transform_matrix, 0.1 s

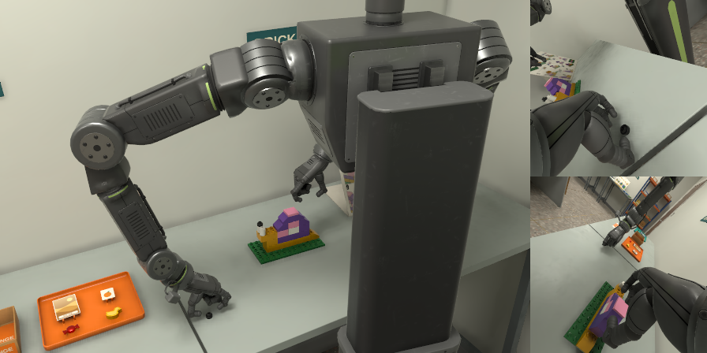R 322 42 152, 0 0 -100, -22 98 0, 28, tips 13 12 90, 13 67 91, 5 37 62, -8 34 55, -18 33 49. L 132 342 10, 0 0 -100, -19 98 0, 24, tips 13 -14 91, 14 -64 92, 6 -37 62, -8 -34 56, -18 -33 50. Base. Camera -761 405 817, 86 -20 -46, -24 -97 -3
right matrix: -0.976 -0.217 -0.003 0.322 -0.217 0.976 0.002 0.042 0.002 0.003 -1.000 0.152; gripper: 0.028; thumb: 0.013 0.012 0.090; index: 0.013 0.067 0.091; middle: 0.005 0.037 0.062; ring: -0.008 0.034 0.055; little: -0.018 0.033 0.049
left matrix: -0.983 -0.185 0.002 0.132 -0.185 0.983 0.001 0.342 -0.002 0.001 -1.000 0.010; gripper: 0.024; thumb: 0.013 -0.014 0.091; index: 0.014 -0.064 0.092; middle: 0.006 -0.037 0.062; ring: -0.008 -0.034 0.056; little: -0.018 -0.033 0.050
base: 0.000 0.000 0.000

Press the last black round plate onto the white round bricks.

right matrix: -0.976 -0.216 -0.003 0.322 -0.216 0.976 0.003 0.042 0.002 0.003 -1.000 0.152; thumb: 0.013 0.011 0.090
left matrix: -0.982 -0.189 0.002 0.132 -0.189 0.982 0.000 0.343 -0.002 0.000 -1.000 -0.002; gripper: 0.018; thumb: 0.013 -0.017 0.091; index: 0.014 -0.059 0.092; ring: -0.008 -0.034 0.055; little: -0.018 -0.033 0.049
